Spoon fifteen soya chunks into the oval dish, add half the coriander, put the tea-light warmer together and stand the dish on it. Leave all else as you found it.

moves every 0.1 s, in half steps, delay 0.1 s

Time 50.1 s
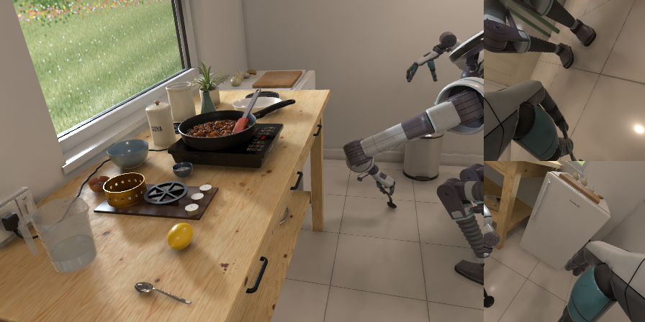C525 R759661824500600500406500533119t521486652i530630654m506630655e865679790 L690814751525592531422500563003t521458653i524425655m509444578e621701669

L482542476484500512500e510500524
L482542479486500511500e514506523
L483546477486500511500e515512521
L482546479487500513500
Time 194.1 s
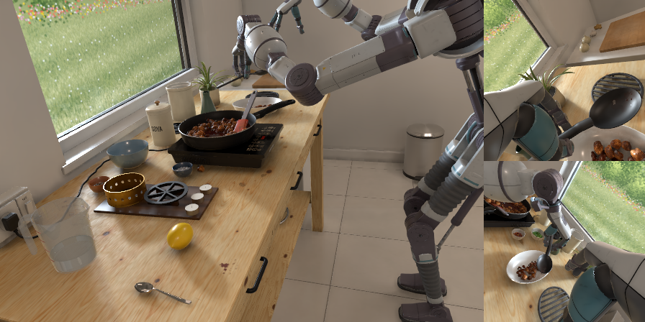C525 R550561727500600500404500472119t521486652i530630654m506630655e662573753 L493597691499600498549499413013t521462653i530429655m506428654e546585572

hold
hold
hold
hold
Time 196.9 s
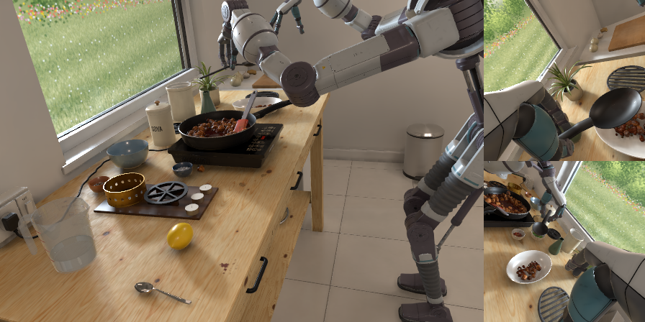C525 R550561727500600500404500472119t521486652i530630654m506630655e662573753 L478577660493600501545504411013t521462653i530429655m506428654e539580547

L466488416508518523500
L466492416510520527500
L467498417509522530500
L466502419509524530500
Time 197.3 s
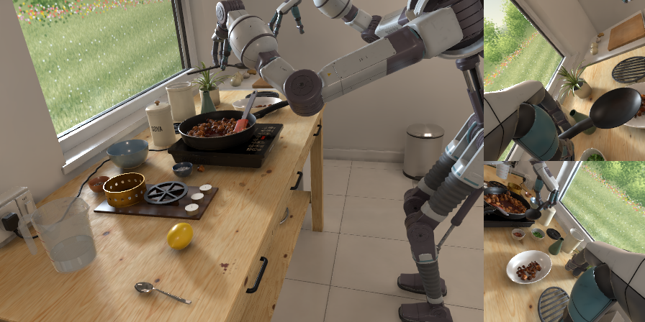C525 R550561727500600500404500472119t521486652i530630654m506630655e662573753 L470575642476597509531517407013t521462653i530429655m506428654e541585529

L466504419512524530500
L466504419512524530500
L466504416511524531500
L464504417511524531500
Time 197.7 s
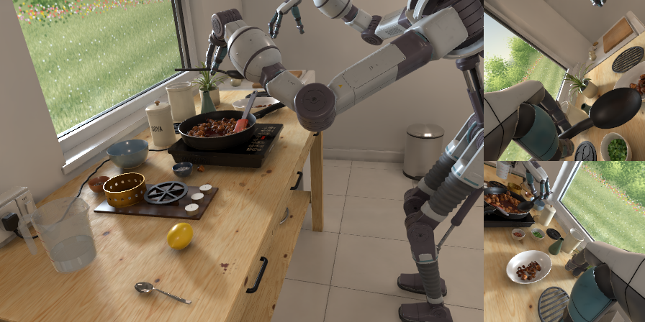C525 R550561727500600500404500472119t521486652i530630654m506630655e662573753 L462575626458588523509529405013t521462653i530429655m506428654e547591512

L464508417511524528500
L464508417511524528500
L464508417511524531500
L463510419511522531500
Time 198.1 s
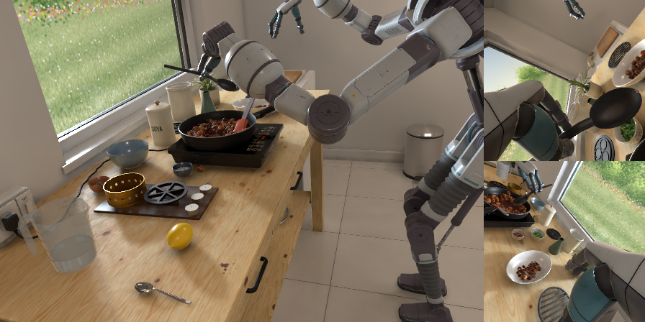C525 R550561727500600500404500472119t521486652i530630654m506630655e662573753 L454575609445574538486536408013t521462653i530429655m506428654e554596501

L463510419511522531500
L463510419511524531500
L463512419509524530500
L464518426510522527500
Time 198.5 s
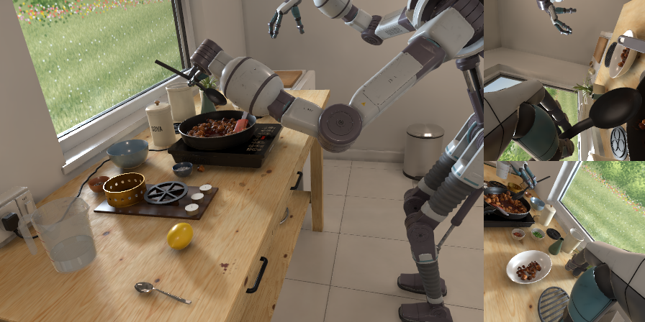C525 R550561727500600500404500472119t521486652i530630654m506630655e662573753 L446576593438557554462538416013t521462653i530429655m506428654e558600498

L474536450507514518500e506508503
L486554477503506509500
L493558496497502500500
L494552503496500493500
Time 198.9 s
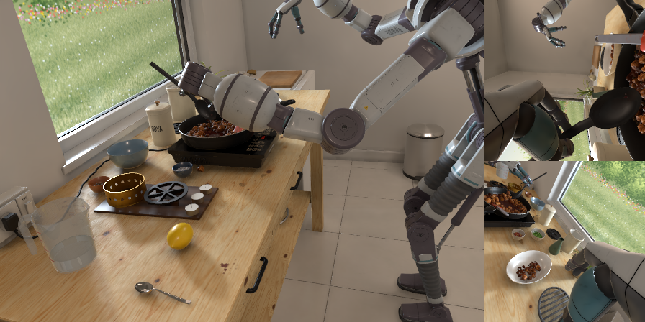C525 R549561727500600500404500472119t521486652i530630654m506630655e662573753 L441584584437547562450536421013t521462653i530429655m506428654e559603499

L493544504497498491500
L491544503497498489500t503484496i500514494m500503499
L493546501497498489500
L494540500497500491500
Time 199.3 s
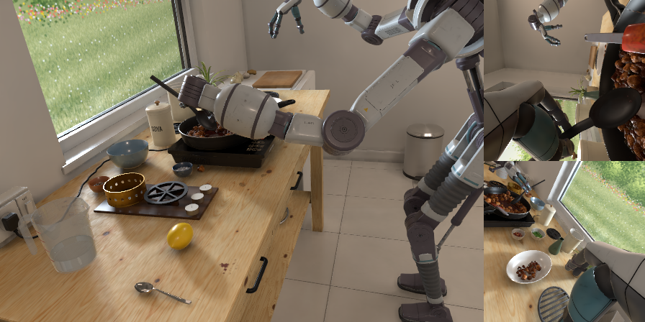C525 R550561727500600500404500472119t521486652i530630654m506630655e662573753 L440594584440552560453538420013t521462653i530430655m506427654e559604501

L506532492500498497500
L517516483501496501500i499512496
L527508474503496506500
L530504471503498506500
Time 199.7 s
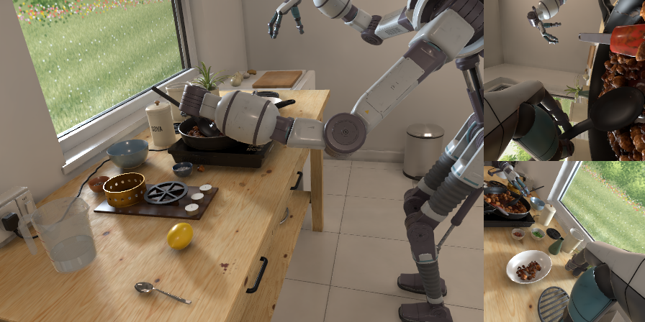C525 R549561727500600500404500472119t521486652i530630654m506630655e662573753 L442600582440553559455539419013t521462653i531430654m506427655e563608498

L532504469503498503500e533518459
L530502471501498501500
L530504471500498500500
L529502472
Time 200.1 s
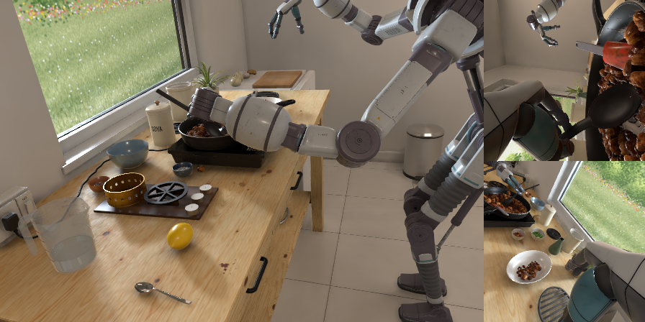C525 R550561727500600500404500472119t521486652i530630654m506630655e662573753 L448600575437551559456539419013t521462653i531430655m506427655e570611490

L530504471499498499500
L530502471
L530502471497498500500
L529502472
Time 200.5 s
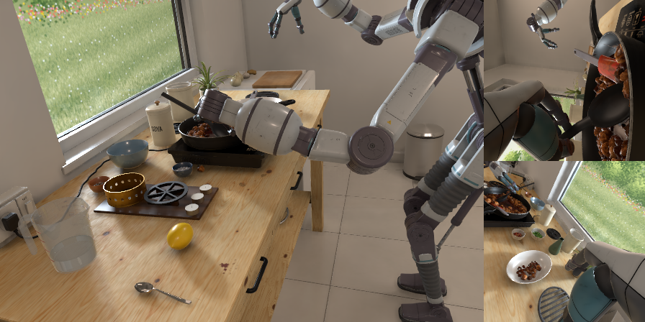C525 R550561727500600500404500472119t521486652i530630654m506630655e662573753 L454601569437552557458539418013t521462653i531429655m506427655e576612483

L529504472499500499500
L526506475497498497500
L512506486492496491500
L499508499486496488500
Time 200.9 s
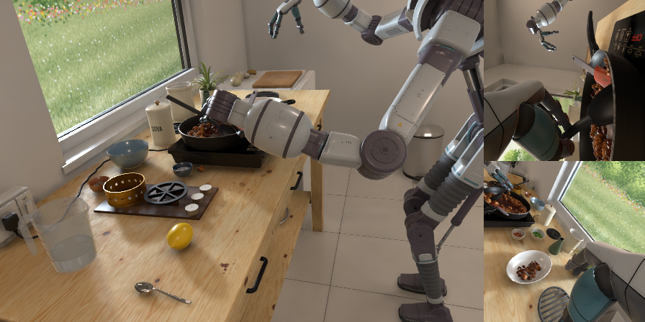C525 R550561727500600500404500472119t521486652i530630654m506630655e662573753 L460602564436554555460537416013t522462653i531429655m506428654e580612477

L491508506483494486500
L490510504482492484500
L491510506482494484500e475462491
L490510504482494484500
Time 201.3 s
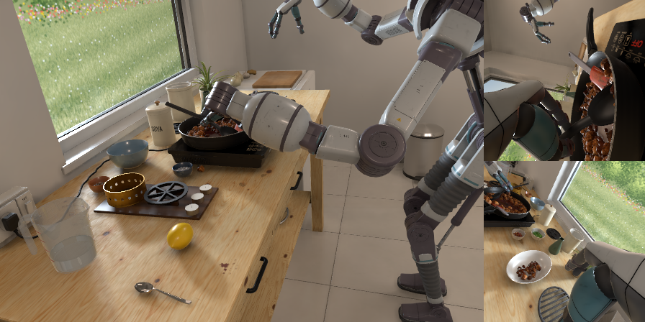C525 R549561727500600500404500472119t521486652i530630654m506630655e662573753 L458604564441567544468531411013t522462653i531429655m506428654e576605475

L490510504482494484500
L491510506482494484500
L493506507480494483500
L494506506479494481500
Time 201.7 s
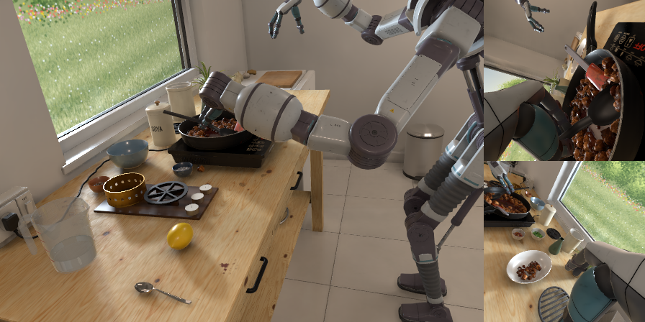C525 R550561727500600500404500472119t521486652i530630654m506630655e662573753 L457607565447579533475522406013t522462653i531429655m506428654e570599476

L494506503478494483500
L494504503478494483500i498514494
L494504503478494483500
L494502506479494481500
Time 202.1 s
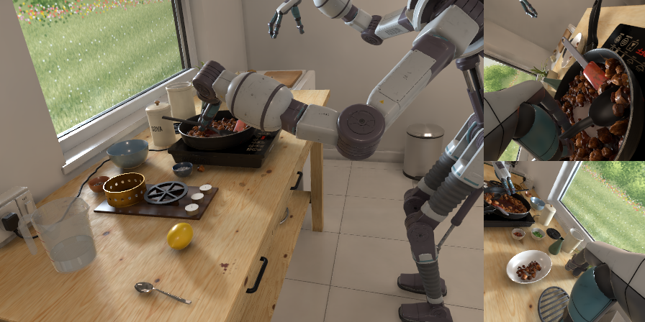C525 R550561727500600500404500472119t521486652i530630654m506630655e662573753 L456609565457589517481510402013t522462653i530429655m506428654e563592480

L490494510482496481500
L484482512483498480500
L480474514486500477500
L479472518488498476500
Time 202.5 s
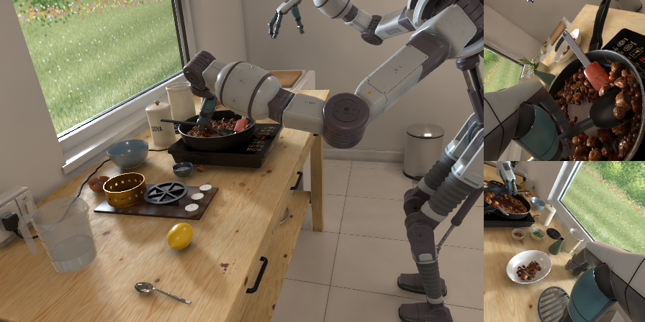C525 R550561727500600500404500472119t521486652i530630654m506630655e662573753 L454608566470595504484500401013t522462653i529429655m506428654e553585489

L477470519492498474500
L476468521495498474500
L479466518498496477500
L483468517500492483500
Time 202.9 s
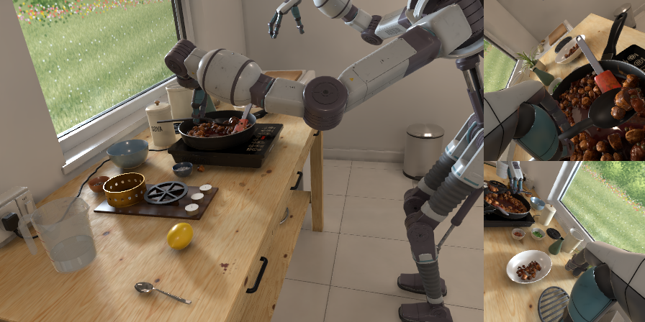C525 R550561727500600500404500472119t521486652i530630654m506630655e662573753 L450602570488599500484498401013t521462653i529429654m506428654e544576503

L493470513503484489500
L501472510504476493500
L507472510506470497500
L508472509506466500500
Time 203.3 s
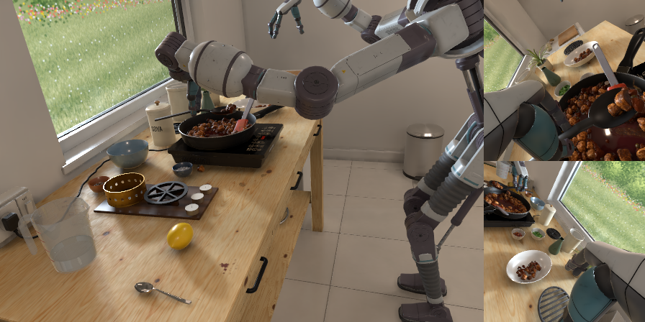C525 R549561727500600500404500472119t521486652i530630654m506630655e662573753 L449595573496600501498501400013t521462653i529429654m506428654e543575504

L510474510506466500500
L510476510506470500500e515510466
L507480507504474501500e513506470
L506484506504480501500
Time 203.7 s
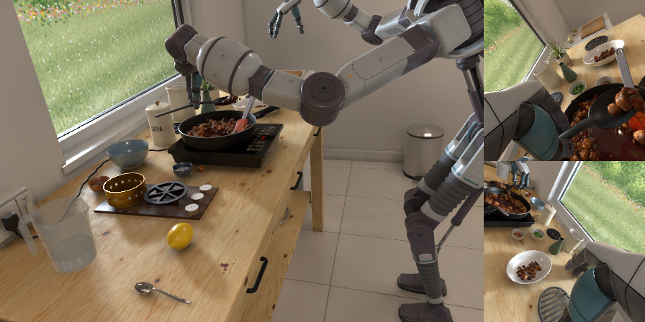C525 R550561727500600500404500472119t521486652i530630654m506630655e662573753 L451590575495600503521504402013t521462653i529429654m506428654e546578497

L501488504
hold
hold
hold
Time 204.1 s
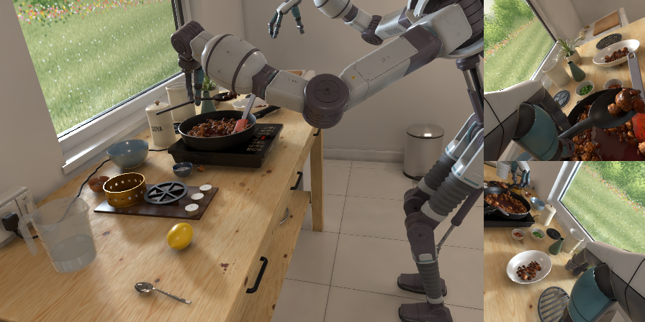C525 R550561727500600500404500472119t521486652i530630654m506630655e662573753 L451588576494600504527506404013t521462653i529429654m506428654e547578496

hold
L501500499
hold
hold
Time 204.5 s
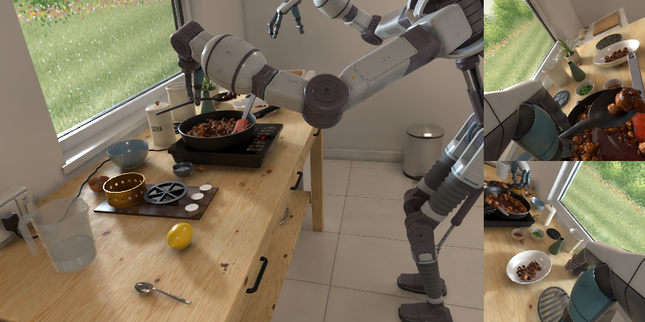C525 R550561727500600500404500472119t521486652i530630654m506630655e662573753 L451589576494600504527506404013t521462653i529429654m506428654e547578496

hold
hold
hold
Lt502483495i500513495m500502499
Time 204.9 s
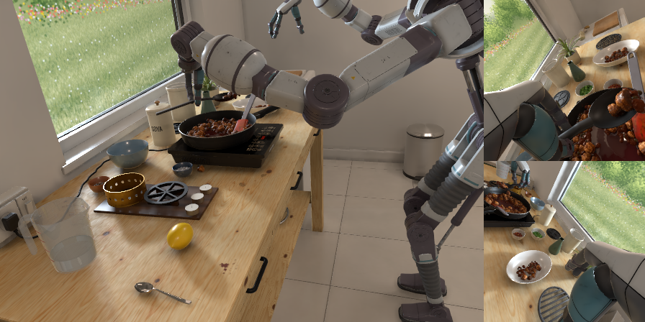C525 R550561727500600500404500472119t521486652i530630654m506630655e662573753 L451589576494600505527506404013t521462653i529429654m506428654e547578496

hold
hold
hold
hold
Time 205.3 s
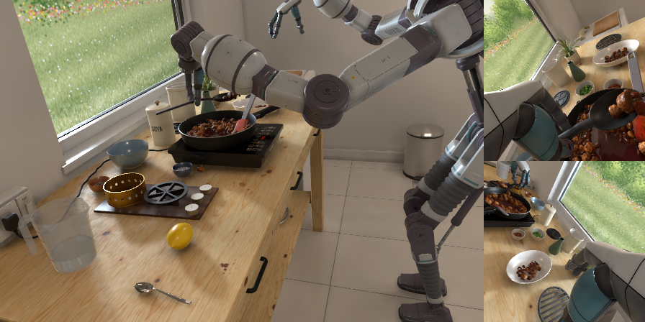C525 R550561727500600500404500472119t521486652i530630654m506630655e662573753 L451589576494600504527506404013t520462653i529429654m506427654e547578496

hold
hold
hold
hold
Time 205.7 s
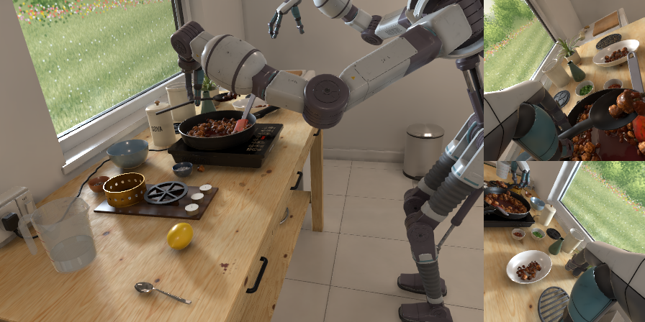C525 R550561727500600500404500472119t521486652i530630654m506630655e662573753 L451589576494600504527506404013t520462653i529429654m506427654e547578496

hold
hold
hold
L507496521500498500500
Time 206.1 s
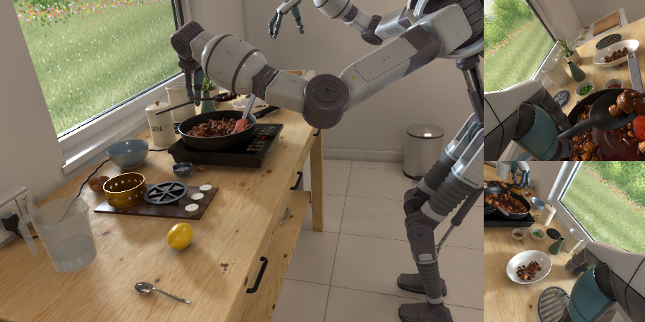C525 R550561727500600500404500472119t521486652i530630654m506630655e662573753 L451589576494600504527506404013t520462653i529429654m506427654e547578496

L514490543499496499500
L520486564499494499500
L524482574497494500500
L527484582497494500500
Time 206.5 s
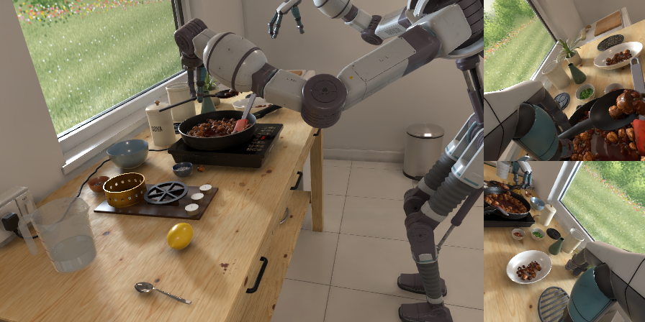C525 R550561727500600500404500472119t521486652i530630654m506630655e662573753 L454587585495600504530505405013t520462653i529429654m505427654e545578501

L527482582499494501500
L527486585500494500500
L528488584500494500500
L528492587497494500500e488496542
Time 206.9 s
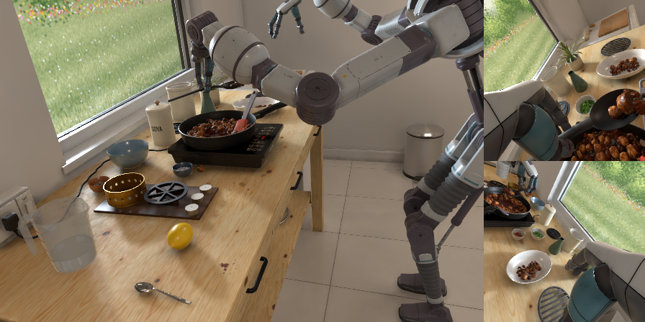C525 R550561727500600500404500472119t521486652i530630654m506630655e662573753 L460583603495600502534504406013t520462653i529429654m505427654e543579509

L528494587497494500500e487494544
L528496587499494501500
L530500585500494500500
L527506582499494499500
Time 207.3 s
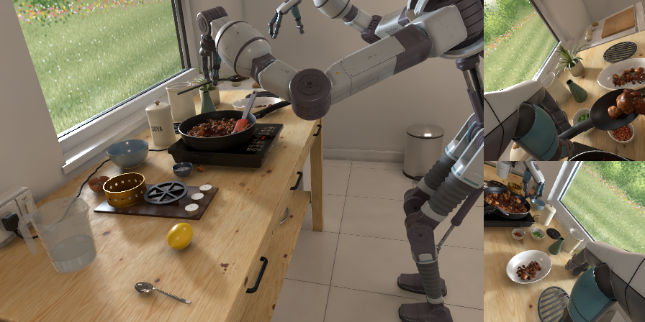C525 R550561727500600500404500472119t521486652i530630654m506630655e662573753 L466583621494600500538502408013t520462653i529429654m505427654e540578519

L526510581497494500500
L526518578499494501500
L526524575499494501500
L526532573
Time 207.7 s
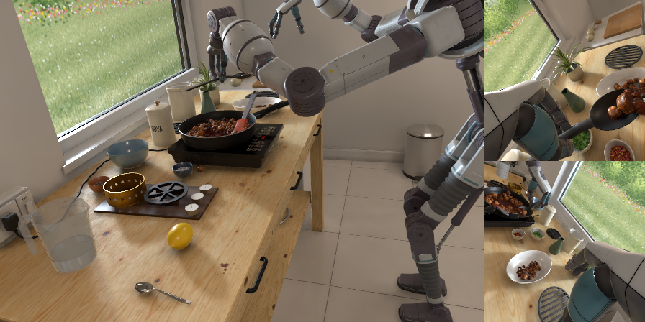C525 R550561727500600500404500472119t521486652i530630654m506630655e662573753 L471585637495600498543501410013t520462653i529429654m505427654e539580530

L524540571500496500500
L522548565500494500500
L522556563t504484495
L520560561499496501500
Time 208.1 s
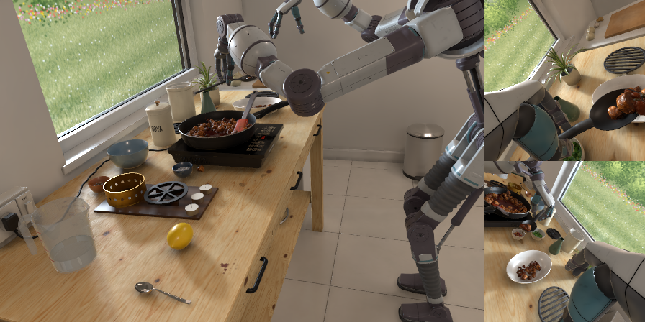C525 R550561727500600500404500472119t521486652i530630654m506630655e662573753 L476594652495600497546499411013t520462653i529429654m505427654e541584540

L519562560499496501500
L519558557499496501500e509518535
L518554550499496501500
L515542538
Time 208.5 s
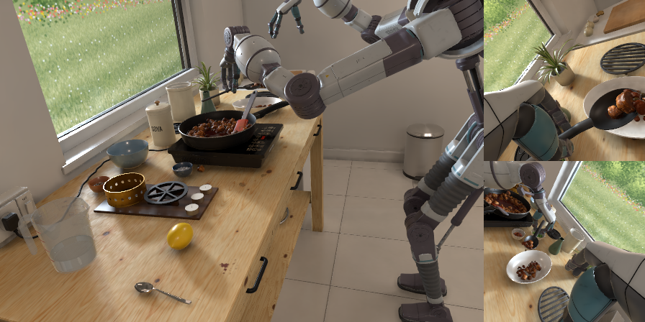C525 R550561727500600500404500472119t521486652i530630654m506630655e662573753 L480607664495600495548498412013t521462653i529429654m506427654e543588548

L511532528500498500500
L504516516
hold
hold
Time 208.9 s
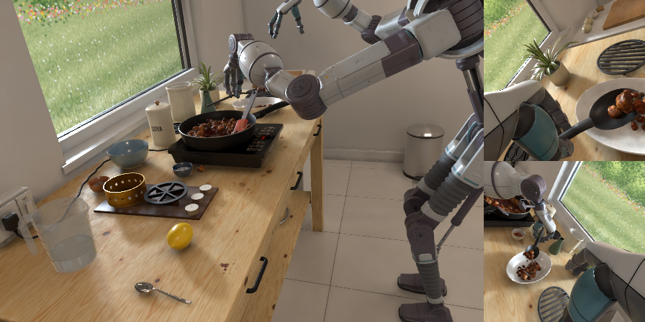C525 R550561727500600500404500472119t521486652i530630654m506630655e662573753 L482613669495600495550498413013t521462653i529429654m506427654e544590551

hold
hold
hold
hold
